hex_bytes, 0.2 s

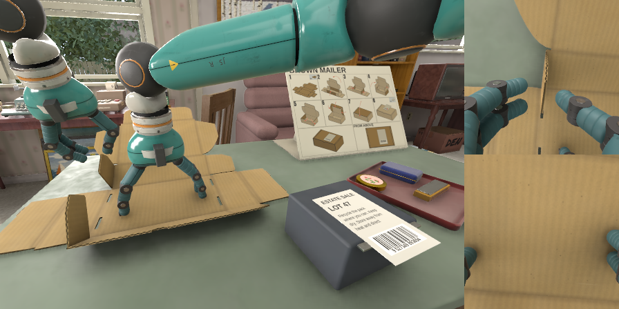R -133 232 329, -4 99 11, 90 -1 43, 126, tips 0 -73 145, 12 70 146, -12 73 145. L -277 145 370, -7 91 41, 95 -7 32, 27, tips 0 22 146, 12 -22 147, -12 -21 146. Base. Camera 250, 0 39 92, 100 0 0

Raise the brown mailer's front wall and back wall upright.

8008008008008008001AF80080D8008008008008007F28057D36FB7197446B05F2BB880081F8008007E77FC8007DA7FE800800800
